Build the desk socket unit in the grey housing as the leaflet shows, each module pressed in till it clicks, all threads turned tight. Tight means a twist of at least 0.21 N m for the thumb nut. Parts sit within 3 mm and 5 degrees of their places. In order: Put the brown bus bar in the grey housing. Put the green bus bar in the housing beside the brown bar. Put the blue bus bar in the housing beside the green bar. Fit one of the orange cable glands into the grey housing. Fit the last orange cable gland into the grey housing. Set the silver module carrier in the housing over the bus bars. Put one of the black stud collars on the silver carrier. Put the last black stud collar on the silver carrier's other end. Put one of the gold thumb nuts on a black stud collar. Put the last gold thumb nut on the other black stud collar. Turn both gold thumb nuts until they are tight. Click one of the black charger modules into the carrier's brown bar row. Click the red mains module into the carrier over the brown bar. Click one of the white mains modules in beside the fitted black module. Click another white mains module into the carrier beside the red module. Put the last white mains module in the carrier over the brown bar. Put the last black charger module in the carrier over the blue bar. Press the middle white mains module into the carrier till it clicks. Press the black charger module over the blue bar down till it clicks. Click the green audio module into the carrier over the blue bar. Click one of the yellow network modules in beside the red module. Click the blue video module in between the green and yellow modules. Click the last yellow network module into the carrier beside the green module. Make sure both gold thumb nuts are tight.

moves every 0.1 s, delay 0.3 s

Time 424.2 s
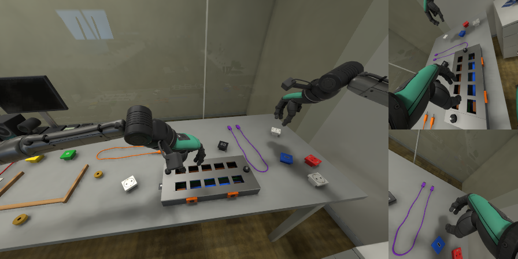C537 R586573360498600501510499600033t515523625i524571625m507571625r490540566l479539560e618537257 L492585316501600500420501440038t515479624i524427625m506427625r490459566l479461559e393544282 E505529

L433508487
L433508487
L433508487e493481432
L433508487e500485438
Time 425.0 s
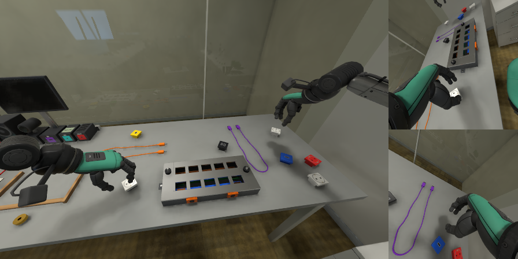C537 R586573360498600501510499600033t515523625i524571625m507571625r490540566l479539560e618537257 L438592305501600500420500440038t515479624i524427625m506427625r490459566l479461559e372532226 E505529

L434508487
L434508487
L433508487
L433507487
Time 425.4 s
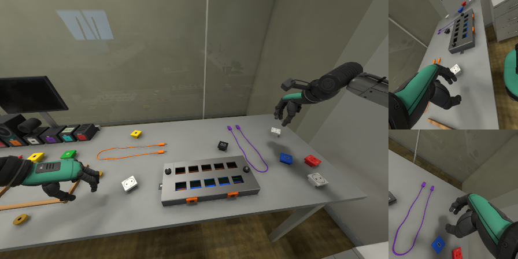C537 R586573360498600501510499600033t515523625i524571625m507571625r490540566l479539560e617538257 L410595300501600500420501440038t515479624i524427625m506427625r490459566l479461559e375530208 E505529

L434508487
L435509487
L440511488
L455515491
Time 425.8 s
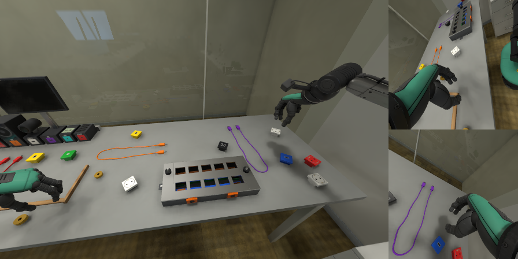C537 R586573360498600501510499600033t515523625i524571625m507571625r490540566l479539560e617538257 L383598294501600500420501440038t515479624i524427625m506427625r490459566l479461559e377531203 E505529

L471517494
L487511498
hold
hold
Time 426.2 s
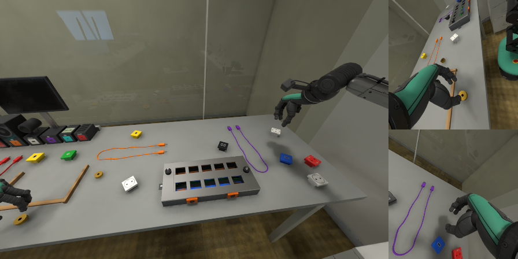C537 R586573360498600501510499600033t515523625i524571625m507571625r490540566l479539560e618538257 L362604290501600500420501440038t515479624i524427625m506427625r490459566l479461559e375533206 E505529

hold
L501510500499500501500e500505501
L501519500
L501521500
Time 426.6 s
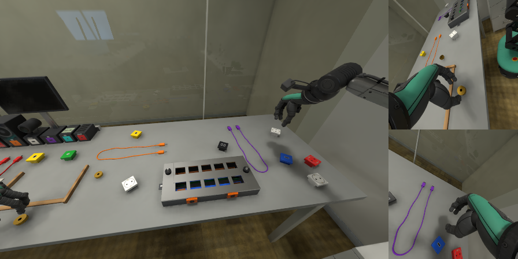C537 R586573360498600501510499600033t515523625i524571625m507571625r490540566l479539560e617538257 L359606289500600500420500440038t515479624i524427625m506427625r490459566l479461559e375534208 E505529

L501516500
L500512500
L500508499t500498500i500503500m500502500
L500504500t500495500i500505500m500504500
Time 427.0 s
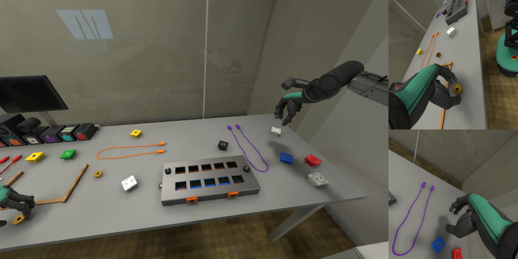C538 R586573360498600501510499600033t515523625i524571625m507571625r490540566l479539560e618537257 L360612289500600499420499440038t515479624i524427625m506427625r490459566l479461559e374535209 E505529

L500502500i500505500m500504500
Lt500496500i500505500m500504500
Lt501500500i500501500m501500500
Lt501494499i500503499m500502499r500500499l500500499
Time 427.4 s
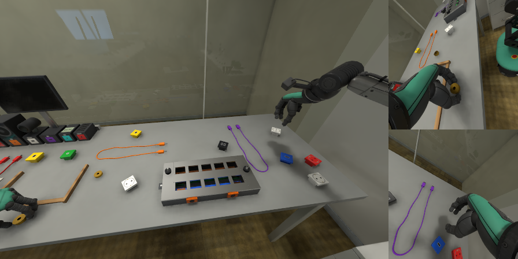C537 R586573360498600501510499600033t515523625i524571625m507571625r490540566l479539560e618537257 L360615289500600499420499440032t515476624i524430625m506430625r490459566l479461559e374536210 E505529

L500498500t500499500i500501500m500502500r500501500l500500501
L500491500t500496500i500503500l500501500
L500483500t501489498i499507499m500505499r500500498l500500498
L501479500t502481494i499510497m500508497r500500497
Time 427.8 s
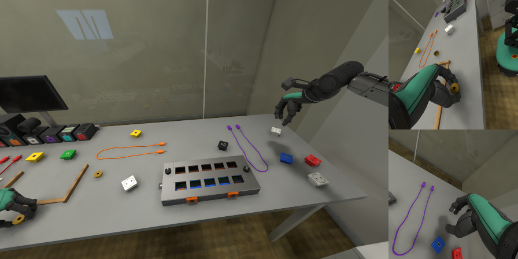C537 R586573360498600501510499600033t515523625i524571625m507571625r490540566l479539560e618537257 L360615289500600499420499440025t515473624i524433625m506432624r490459565l479461559e374536210 E505529

L501481499r500500497l501499497
L500488500t501486496i499509498m500507498r500500497l501499497
Lt501489497i499508498m500506498r500500497
Lt501490498r500500497l500500498
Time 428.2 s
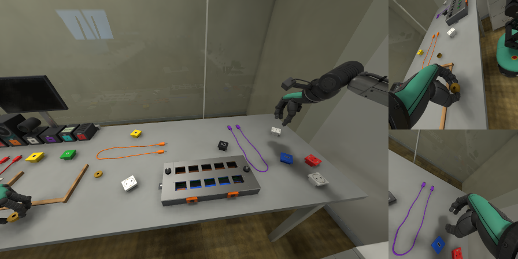C537 R586573360498600501510499600033t515523625i524571625m507571625r490540566l479539560e618537257 L360608289499600499420499440022t516471624i524434625m506434625r490460563l479461557e375535208 E505529

Lt500492498i499506498m499504499r500500497l500500498
L503499500t500495499i499505499m499502500l500500498
L514498502t500496499i499504499m500501500r499499499l500499499
L529497505t501497500i499503500r499498500
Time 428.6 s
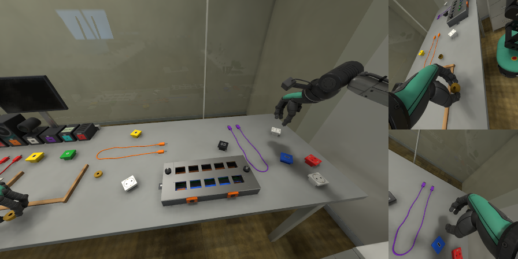C537 R586573360498600501510499600033t515523625i524571625m507571625r490540566l479539560e618537257 L360607289500600499420499440022t515472624i524435625m507434625r491460560l479460554e375534208 E505529

L546496509r500499501l500500501
L558494512t501497500i499502500m500501500r500499502l500501502
L565494513501500499500t501497499r500500503l500501503
L567494513
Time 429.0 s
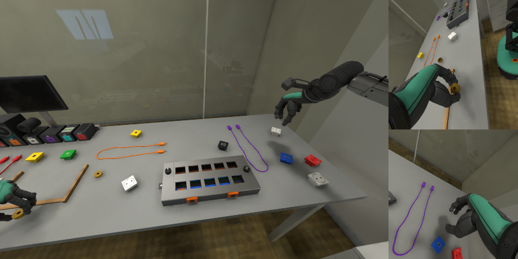C537 R586573360498600501510499600033t515523625i524571625m507571625r490540566l479539560e618537257 L368606290499600499420499440024t515473625i524435626m506434625r490459559l478459553e375533206 E505529

L567494512t500498499m500500499r500501502l501500502
L567494513
L567494513501500499500r500500502e494498518
L567494513t501496499m500501500r500500501l500500501e493502524
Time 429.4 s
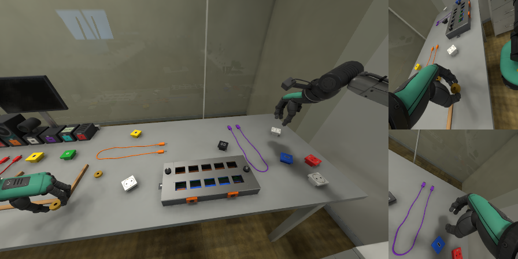C537 R586573360498600501510499600033t515523625i524571625m507571625r490540566l479539560e617537257 L394604296500600499420499440024t516474624i524435626m506434625r490459562l478460556e376530205 E505529

L567493513t501491499i500504499m500503500r500500499l500500499e492505530
L567495512t501489498i499506498m500504499r500500497l500500498
L567494513501500499500
L567494513t501492498r500500497l501499498
